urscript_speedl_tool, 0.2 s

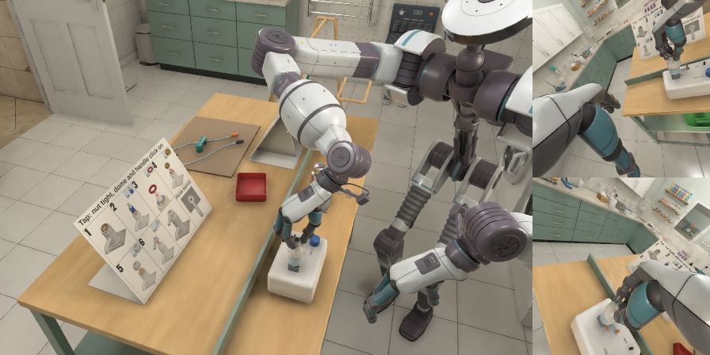R 83 788 736, -2 100 1, -97 -2 -23, 11, tips 21 42 153, 34 73 154, 9 74 154. L 290 753 515, 0 100 0, 98 0 18, 119, tips 22 14 152, 30 -130 154, 6 -130 154. Base. Camera 985, 0 62 78, 100 0 0

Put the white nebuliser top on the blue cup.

speedl(in_tool([0.001, 0.005, 0.023, 0.00, 0.02, 0.00]), a=5) # right
rq_move(255) # right
set_thumb([0.000, 0.000, 0.000]) # right
set_index([0.000, 0.000, 0.000]) # right
set_middle([0.000, 0.000, 0.000]) # right
speedl(in_tool([0.000, 0.000, 0.000, 0.00, 0.00, 0.00]), a=5) # left
rq_move(0) # left
set_thumb([0.000, 0.000, 0.000]) # left
set_index([0.000, 0.000, 0.000]) # left
set_middle([0.000, 0.000, 0.000]) # left
set_base([0.000, 0.000, 0.00])
